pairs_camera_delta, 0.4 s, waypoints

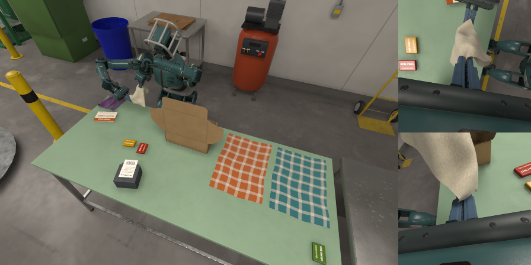R -456 -223 1374, 85 52 8, -36 68 -63, 2. L -367 -298 1243, -39 51 77, 36 -68 64, 3. Base. Camera 1857, 2 -68 -74

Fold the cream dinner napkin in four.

R: position x=-19 y=-50 z=-28 rotation rx=+6.7 ry=-11.9 rz=+11.2 grip=-2 | L: position x=+5 y=+10 z=+11 rotation rx=+0.4 ry=-0.7 rz=+0.6 grip=+1 | base forward=+0 left=+0 turn_left=+0.0
